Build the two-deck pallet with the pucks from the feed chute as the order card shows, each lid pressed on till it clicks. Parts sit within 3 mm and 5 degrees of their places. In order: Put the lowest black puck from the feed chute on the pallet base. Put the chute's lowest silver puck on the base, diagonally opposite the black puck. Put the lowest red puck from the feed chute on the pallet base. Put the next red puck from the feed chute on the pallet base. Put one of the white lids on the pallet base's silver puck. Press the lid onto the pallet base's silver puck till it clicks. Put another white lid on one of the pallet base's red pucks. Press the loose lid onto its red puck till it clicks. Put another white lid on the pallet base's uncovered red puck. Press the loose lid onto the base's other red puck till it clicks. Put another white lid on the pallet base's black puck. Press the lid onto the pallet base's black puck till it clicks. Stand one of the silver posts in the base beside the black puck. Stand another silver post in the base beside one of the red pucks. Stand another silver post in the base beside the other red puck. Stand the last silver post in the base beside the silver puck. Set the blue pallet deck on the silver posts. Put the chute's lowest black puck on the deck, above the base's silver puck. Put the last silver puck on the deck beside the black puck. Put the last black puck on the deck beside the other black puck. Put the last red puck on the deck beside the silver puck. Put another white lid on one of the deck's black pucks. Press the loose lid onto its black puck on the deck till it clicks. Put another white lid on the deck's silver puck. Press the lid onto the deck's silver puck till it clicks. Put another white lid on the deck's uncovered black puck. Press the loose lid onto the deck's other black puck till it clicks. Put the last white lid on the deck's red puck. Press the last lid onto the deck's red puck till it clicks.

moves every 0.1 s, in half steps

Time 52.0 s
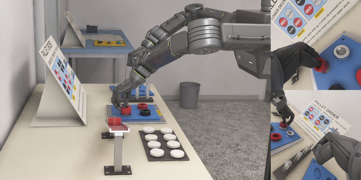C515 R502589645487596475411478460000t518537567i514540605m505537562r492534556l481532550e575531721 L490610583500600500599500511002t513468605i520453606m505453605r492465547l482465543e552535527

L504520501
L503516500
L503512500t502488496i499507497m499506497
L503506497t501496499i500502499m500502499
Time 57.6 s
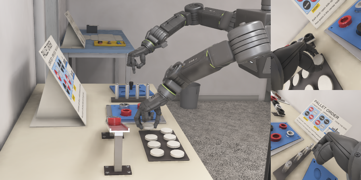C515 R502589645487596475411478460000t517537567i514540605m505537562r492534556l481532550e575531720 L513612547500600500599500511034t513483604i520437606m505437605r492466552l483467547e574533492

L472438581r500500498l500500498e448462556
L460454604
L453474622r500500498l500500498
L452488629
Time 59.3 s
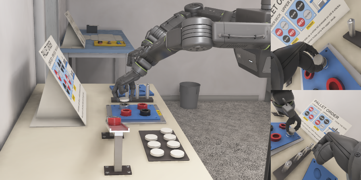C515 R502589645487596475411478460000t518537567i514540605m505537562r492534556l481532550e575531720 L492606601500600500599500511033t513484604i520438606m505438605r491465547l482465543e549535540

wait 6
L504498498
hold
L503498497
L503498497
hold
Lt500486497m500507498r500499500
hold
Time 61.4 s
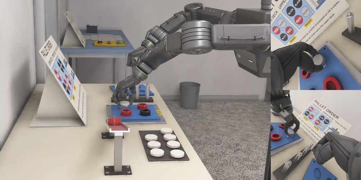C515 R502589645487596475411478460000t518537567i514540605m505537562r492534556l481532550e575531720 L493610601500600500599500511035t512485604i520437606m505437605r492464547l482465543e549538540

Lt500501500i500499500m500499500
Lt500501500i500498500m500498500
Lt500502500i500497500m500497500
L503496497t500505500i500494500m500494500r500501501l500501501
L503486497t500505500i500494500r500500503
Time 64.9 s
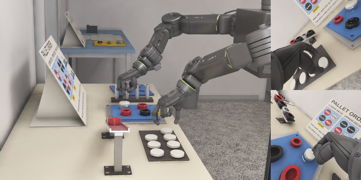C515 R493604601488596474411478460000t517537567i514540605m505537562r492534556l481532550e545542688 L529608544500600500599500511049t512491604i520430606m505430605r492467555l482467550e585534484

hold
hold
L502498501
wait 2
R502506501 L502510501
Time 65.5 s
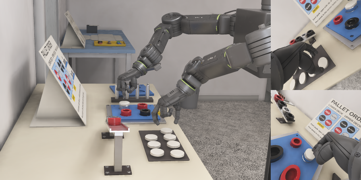C515 R493604601488596474411478460000t517537567i514540605m505537562r492534556l481532550e545542688 L529608544500600500599500511049t512491604i520430606m505430605r492467555l482467550e584534485

R503514503 L503522500
R503524503 L503534500
R502528504502500501500 L503538500
R502530504 L502528501
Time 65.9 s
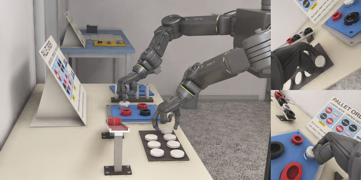C515 R492608602487596474411478460000t517537567i515540604m505537562r492534556l481532550e545544688 L529614544500600500599500511049t512491604i520430606m505430605r492467555l482467550e583537485

R500528503502502501500 L503516503t500497500i500502500m500503500
R502530504 L502508501t500495500i500504500m500505500
Lm500505500
R500530503 Lt500495500i500505500m500505500
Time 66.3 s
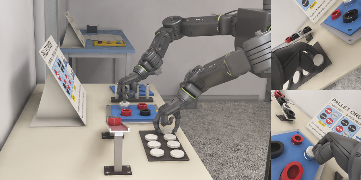C515 R493608602486596475411476461000t517537567i514540605m505537562r492534556l481532550e545546688 L529615544500600500599500511040t512487605i520434606m505435605r492467555l482467550e583538486

R500528503 Lt500496500i500506500m500505500
R500518503i500501500 Lt500496500i500506500m500505500
R502508504e498492499 Lt500501500m500503500
R500500503 Lt501495499i499503499m500502499
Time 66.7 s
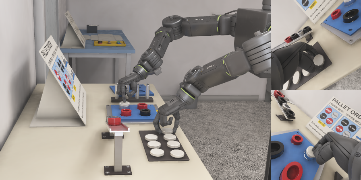C515 R493608602486596475411477461000t517537567i515540604m505537562r492534556l481532550e545545688 L529615544500600500599500511036t512487605i520438606m505438606r492467555l482467550e583538486

R502492504i500502501 L499498502t501489498i499504498m500503498r500499498l500500498
R504474511i499503501 L502486501t501483497i499505498m500504498r500500497
R506456524 L502470507t501485498i500506499l501500498
R516442552i500498499 L497448526i499508499m500506499r500500498l501500498
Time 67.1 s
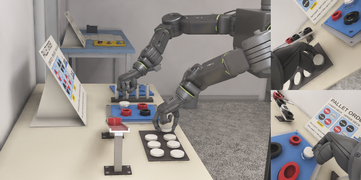C515 R493604604487596475411478461000t517537567i514540605m505537562r492534556l481532550e546542690 L528613545500600500599500511034t513484604i520437605m505438605r492467553l482467548e583537485

R522436583 L487432549r500500498e464466527
R526438610i500501500e559448588 L476438585r500500498l500500498e432466553
R526440625i500501500 L466454610r500500498l500500498e410472576
R526448631i500501500 L462474627e398488600
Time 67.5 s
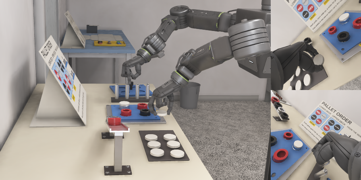C515 R497593622486596475411477461000t517537568i515538604m505537562r492534556l481532550e555534704 L524603559500600500599500511034t513484605i520438605m505438605r492467550l482467546e574532492

R529458631 L461488631r500500498l500499498e402492611
R528472620i500501500 L461496634e408484626
R525484601i500501500 L462498633e421482629
R516492571 L461500631r500499499l500499499e433476637
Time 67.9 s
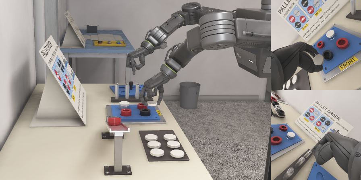C515 R501589642486596475411477461000t517536568i515537603m505537562r492534556l481532550e571530718 L517603582501600499599499511034t513484605i520438605m505438605r492467549l482466544e558529513

R511498543i500501500 L462504627e448486631
R507498519 L466512610e462500614
L474518588
R503498500i500501500 L484516557i500507499r499499499l500499499
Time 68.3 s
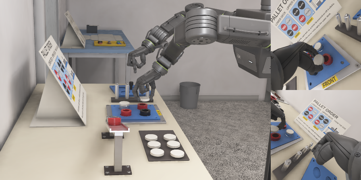C515 R502589646487596475411478461000t517536568i515537603m505537562r492534556l481532550e576531721 L511605600501600499599499511034t513484605i520438605m505438605r492466548l482465543e550529534

L492512532
hold
L500502503
hold
hold
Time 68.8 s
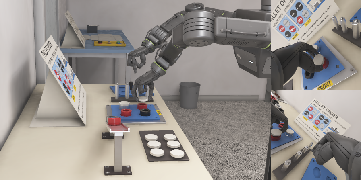C515 R502589646487596475411478461000t517536568i515537603m505537562r492534556l481532550e576531721 L510606603500600500599500511034t513484605i521438605m505438605r491465547l482464543e549531538

hold
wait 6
R504498495 L501498496
hold
hold
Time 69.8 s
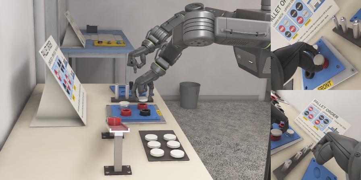C515 R502589646487596475411478461000t517536568i515537603m505537562r492534556l481532550e576531721 L510606603500600500599500511034t513484605i521438605m505438605r491465547l482464543e549531538

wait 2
L503504497
L502508494
L502516494
L501520496
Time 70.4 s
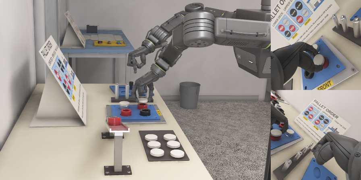C515 R502589646487596475411478461000t517536568i515537603m505537562r492534556l481532550e576531721 L510607603500600500599500511034t513484605i521438605m505438605r491465547l482464543e549532537

L503520497
L503514497t501490498i499506499m500504499r500499500
Lt500497500i500502500m500501500
Lt500501500i500499500m500499500r500501500
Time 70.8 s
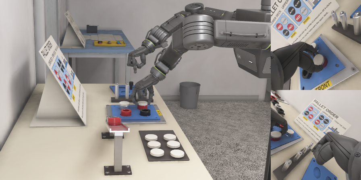C515 R502589646487596475411478461000t517536568i515537603m505537562r492534556l481532550e576531721 L510610602500600500599500511035t513485605i521437606m505438605r491464547l482464543e549533538

Lt500501500i500498500m500499500r500501500
Lt500502500i500498500m500498500
Lt500502500i500498500m500497500
L503496500t500505500i500495500m500494500r500500501l500501501
L503486500t500505500i500495500m500494500r500500503l501502502
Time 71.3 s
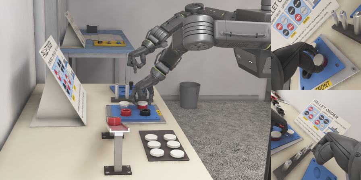C515 R502589646487596475411478461000t517536568i515537603m505537562r492534556l481532550e576531721 L510610602500600500599500511041t513488605i521434606m505434605r491465547l482465543e549534538

L502472494i499496500r500499504l501503504
L503454474500502500500r500501505l500501504e509462471
R503498497 L505442447r500500503l500501503
R504498483 L508450413500504500500r500500503l500501502
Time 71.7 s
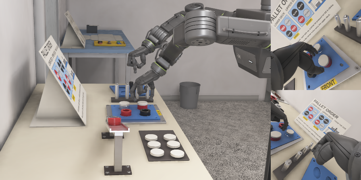C515 R502589646487596475411478461000t517536568i515537603m505537562r492534556l481532550e576531721 L510604599500600500600500510049t513492605i520430606m505430605r492466552l482467547e550528533

R509498464 L509468386500504500500r500500502l501501502
R518500429 L512486367500504500500e549478385
R524502400 L513494360500504500500r500500501e559486382
R527514377 L513498360500504500500r500500501l500499501e567490389
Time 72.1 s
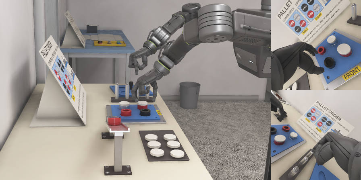C515 R504589636487596475411478461000t517536568i515537603m505537562r492534556l481532550e570531717 L512600578499600500600501508049t513492605i520430606m505430605r492466554l482468549e558524514

R528528370 L513500360500504500500e577498389
R528548372 L513504360500504500500
R527564380 L511510361501506498500e590522401
R524566400 L513522362e593534411
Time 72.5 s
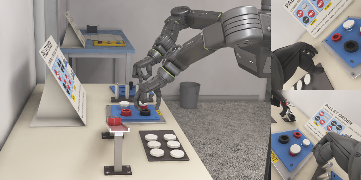C515 R508596615487596476411478461000t517536568i515537603m505537562r492534556l481532550e555536704 L513601554499600501600501505049t513492605i520430606m505430605r492466555l482467550e572525495

R521558421 L512532367498504499500e592544421
R514538452 L512536382e581546437
R509520476 L510532404499504502500e560532459
R504506493 L507524435e538520477
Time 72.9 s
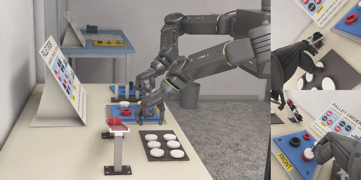C515 R510604604487596475411478461000t517536568i515537603m505537562r492534556l481532550e549543695 L515606533500600501600500502049t513492605i520430606m505430605r492466555l482467550e587532483

L504514464
L502506486
hold
L503500500
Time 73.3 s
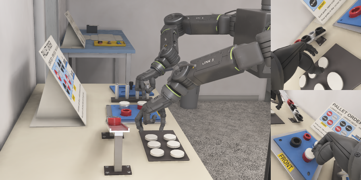C515 R510605604487596475411478461000t517536568i515537603m505537562r492534556l481532550e549543695 L515608528499600500600501501049t513492605i520430606m505430605r492466555l482467550e590533481

hold
hold
hold
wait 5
R502500504 L502498504
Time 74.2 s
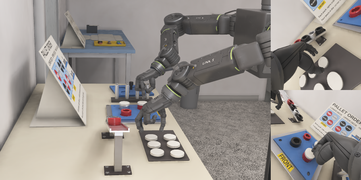C515 R510605604487596475411478461000t517536568i515537603m505537562r492534556l481532550e549543695 L515608528499600500600501501049t513492605i520430606m505430605r492466555l482467550e590533481

hold
L502498504
hold
hold
R503506500 L502500501498494499500
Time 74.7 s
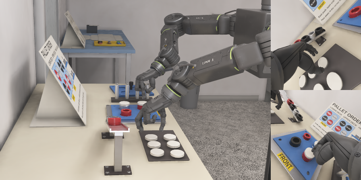C515 R510605604487596475411478461000t517536568i515537603m505537562r492534556l481532550e549543695 L515608529499600500600501501049t513492605i520430606m505430605r492466555l482467550e590533482

R503514500 L503504503498488499500
R503524500 L503516503498484499500
R502528501 L503530503500486500500
R502530501 L503534503
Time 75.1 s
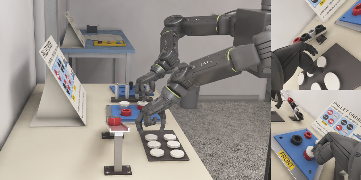C515 R510608604487596475411478461000t517536568i515537603m505537562r492534556l481532550e549545694 L515611529500600500600500509049t513492605i520430606m505430605r492466555l482467550e588535483

R502528501 L502530501500496500500
R502528501i499502501 L502520501
R502526501500498497500i499503501 Lt500498500i500502500m500503500
Lt500495500i500505500m500505500
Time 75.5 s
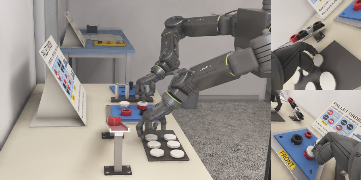C515 R510609604486596475411476461000t517536568i515537603m505537562r492534556l481532550e549547695 L516615529500600500599500511049t513492605i520430606m505430605r492466555l482467550e586537483

Ri499504501 L497502500m500505500
R502516501 L497502500t500495500i500505500m500505500
R502506501i499505502e497496495 Lt500496500i500505500m500505500
R502492501i499505502e497486497 Lt500496500i500505500m500505500
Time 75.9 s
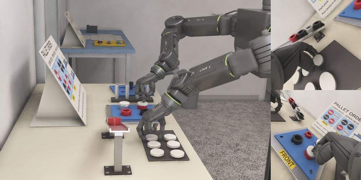C515 R511609604487596474411477460000t517536568i515537603m505537562r492534556l481532550e549546695 L516616529500600500599500511037t513486605i520436606m505437605r492466555l482467550e586537483

R501478506i499506502 Lt500501500i500506500m500505500
R497448526i499506502 Lt500497499i500501499m500501499
R492420550i500502500 L504496501t501490498i500503499m500502499r500500499l500500499
R489408579i500499500 L506486502t501483497i500504499m500504498r500500497l500500498
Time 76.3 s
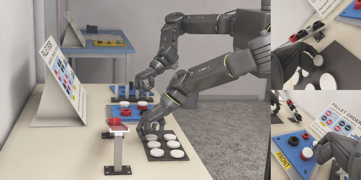C515 R509602607488596475411478460000t517537567i514542605m505537562r492534556l481532550e551541698 L515616529500600500599500511036t513487604i520438605m505438605r492466555l482467550e586537483

R482414602e565436578 L502470507i499506499l501500498
R477436621e577446580 L492448525i499508499m500507498l501500498
R473458629 L482434547r500500498l501499498
R473478629 L469438581r500500498e439466543
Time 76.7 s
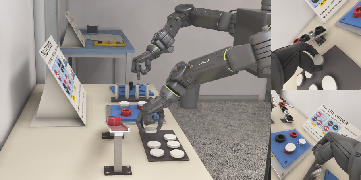C515 R506590626487596475411478460000t517537567i514541605m505537562r492534556l481532550e564531712 L514608532500600500599500511034t513485604i520438605m505438605r492466552l483467547e585534484

R475492620 L460454607r500500498l500500498e416470563
R480498596 L454476623
R486500569 L451490628r500500498l500500498
R494498539e523508516 L451496631
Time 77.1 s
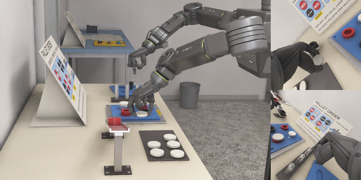C515 R502589644488596474411478460000t517537567i514541605m505537562r492534556l481532550e574530720 L506603552501600499599499511034t513485604i520438606m505438605r492466550l482467545e570530496

Re511512509 L452500629
L453504625r500499498l500499499
L457510618
L465516596
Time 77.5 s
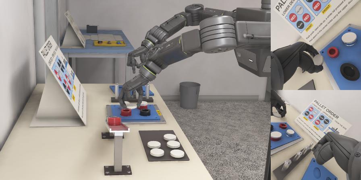C515 R502589646488596475411478460000t517537567i514541605m505537562r492534556l481532550e576532721 L498603573501600499599499511034t513485604i520438606m505438605r492465548l482466544e557532514

L474518572e468522570
L485514543e483512543
L495508519
L499502504
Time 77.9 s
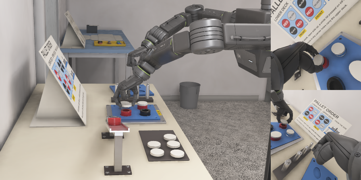C515 R502589646488596475411478460000t517537567i514541605m505537562r492534556l481532550e576533721 L494606583501600500599499511034t513485604i520438606m505438605r492465548l482465543e553535524

hold
hold
hold
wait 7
R503498497 L504500495
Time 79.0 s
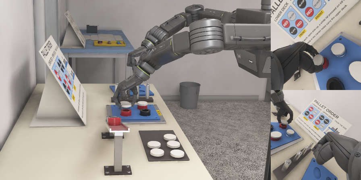C515 R502589646488596475411478460000t517537567i514541605m505537562r492534556l481532550e576533721 L494606583500600500599500511034t513485604i520438606m505438605r492465548l482465543e553535524

hold
hold
R503498497
L501498498
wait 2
L503502500
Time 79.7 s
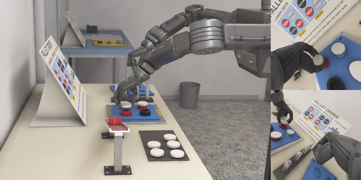C515 R502589646488596475411478460000t517537567i514541605m505537562r492534556l481532550e576533721 L494606583500600500599500511034t513485604i520438606m505438605r492465548l482465543e553535523

L503508500
L503516500
L503520500t502486498i499508498r500499499l500499499
L503518500
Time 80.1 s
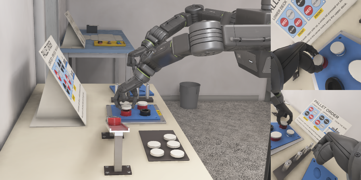C515 R502589646488596475411478460000t517537567i514541605m505537562r492534556l481532550e576533721 L494609583501600500599500511034t513485604i520438606m505438605r492465547l482465543e553536524

L501512498t502490499i499506499m500505499
Lt500496500i500502500m500501500l500501501
Lt499500500i500499500m500499500r500501501l500501501
L504498498t499501500i500498500m500498500
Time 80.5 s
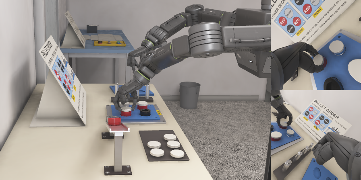C515 R502589646488596475411478460000t517537567i514541605m505537562r492534556l481532550e576533721 L494610583500600500599500511036t513486605i520438606m505438605r492464547l481465543e553538524

Lt499501500i500498500m500498500
Lt500502500i500497500m500497500
L501498498t500505500i500493500m500494500r500500501l501500501
L501492498m500494500r500501503l501502502
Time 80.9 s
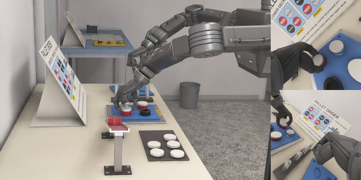C515 R502589646488596475411478460000t517537567i514541605m505537562r492534556l481532550e576533721 L494610583500600500599500511042t513489605i520434605m505434605r492465548l482466544e553537524

L503482497t500503500i500496500l501501505
L508466491r500501506l500501504
R502498494 L515454482
R501498483 L531452456e523464451
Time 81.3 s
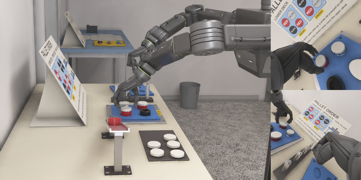C515 R502589646488596475411478460000t517537567i514541605m505537562r492534556l481532550e576533721 L495606582500600500599500511049t513492605i520430605m506430605r492466554l482467548e553535522

R499498463e470492480 L550456430l500500501e536462429
R495500428e445492462 L567470404r500500501e552470406
R492500397e424496444 L575484391l500500501e568482393
R490510375e410506427 L579496383e580492392
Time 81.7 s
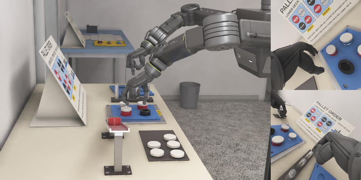C515 R501589636488596475411478460000t517537567i514541605m505537562r492534556l481532550e568532716 L504600568500600500599501511049t513492605i520430605m506430605r492466555l482467549e562530507

R488518365e405516413 L580500382l501500501e590496395
R486530364e406526401 L582508383e599504400
R487538362e409534393 L583516384e608514408
R487544362e421540385 L581530388e610520417
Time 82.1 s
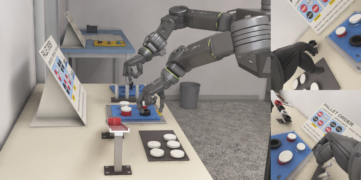C515 R498594613488596475411479460000t517537567i514541605m505537562r492534556l481532550e552535700 L518601548499600500599501511049t513492605i520430605m506430605r492466555l483467550e578530489

R488546365e431544380 L574538395e607524431
R490542375e445544384 L563536415
R490540390e459542396 L547530437e572526464
R494530420e473532417 L531518463e548524477
